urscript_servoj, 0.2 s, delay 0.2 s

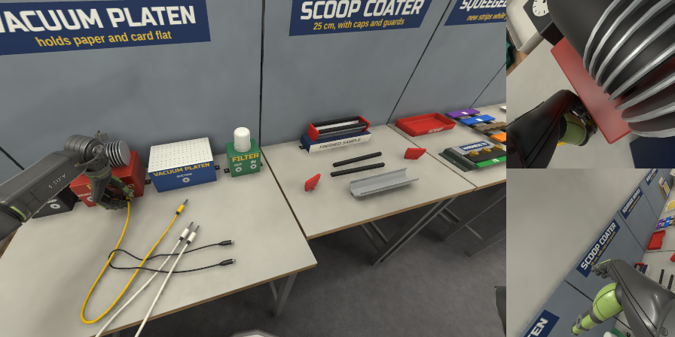R joints 111 52 -55 116 -128 92 -42, 494 -209 1432, 81 56 -19, 57 -82 -2, 96, tips 15 -12 123, 21 106 124, 4 106 125, -13 107 122, -28 104 102. L joints 68 43 -69 63 -113 89 -65, 576 351 867, 10 -49 -86, 9 -86 50, 8, tips 14 -39 123, 19 -63 126, 3 -61 126, -13 -57 123, -28 -56 109. Torso joints 430. Base. Camera 99 -11 1403, 72 -9 -69, -13 -99 0
servoj([1.9322, 0.9004, -0.9632, 2.0169, -2.2398, 1.6002, -0.7353]) # right
rq_move(0) # right
set_thumb([0.015, -0.012, 0.123]) # right
set_index([0.021, 0.106, 0.124]) # right
set_middle([0.004, 0.106, 0.125]) # right
set_ring([-0.013, 0.107, 0.122]) # right
set_little([-0.028, 0.104, 0.102]) # right
servoj([1.1933, 0.7558, -1.2128, 1.0974, -1.9785, 1.5466, -1.1364]) # left
rq_move(235) # left
set_thumb([0.014, -0.039, 0.123]) # left
set_index([0.019, -0.063, 0.126]) # left
set_middle([0.003, -0.061, 0.126]) # left
set_ring([-0.013, -0.057, 0.123]) # left
set_little([-0.028, -0.056, 0.109]) # left
set_torso([0.430])
set_base([0.000, 0.000, 0.0000])

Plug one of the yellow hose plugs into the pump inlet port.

servoj([1.9297, 0.8984, -0.9653, 2.0130, -2.2427, 1.5970, -0.7363]) # right
servoj([1.2222, 0.7016, -1.2125, 0.9883, -1.9909, 1.5177, -1.1851]) # left
rq_move(255) # left
set_thumb([0.022, -0.082, 0.095]) # left
set_index([0.019, -0.033, 0.112]) # left
set_middle([0.005, -0.044, 0.118]) # left
set_ring([-0.012, -0.053, 0.122]) # left
set_base([0.000, 0.000, -0.0003])
